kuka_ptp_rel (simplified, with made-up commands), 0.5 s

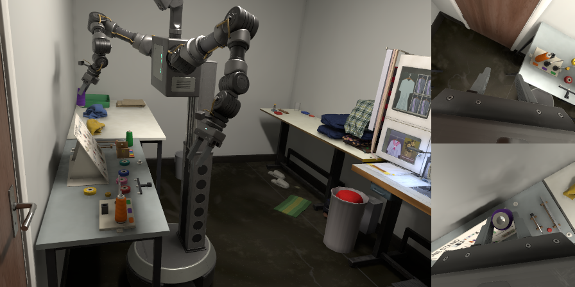R joints 113 25 -122 132 -77 -23 35, 497 -249 385, 46 -17 -87, -35 -94 0, 40. L joints 29 124 -101 102 10 18 -84, 166 754 353, 49 9 -87, 18 -98 0, 53. Torso joints 925. Base. Camera 514 1715 750, -38 -87 -31, -93 37 9

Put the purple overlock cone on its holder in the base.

R: PTP_REL {A1 6.89, A2 -15.18, A3 -0.95, A4 -9.73, A5 7.53, A6 11.24, A7 2.07}
R: GRIP(35.7)
L: PTP_REL {A1 -0.12, A2 0.07, A3 0.21, A4 0.17, A5 -0.12, A6 -0.12, A7 0.03}
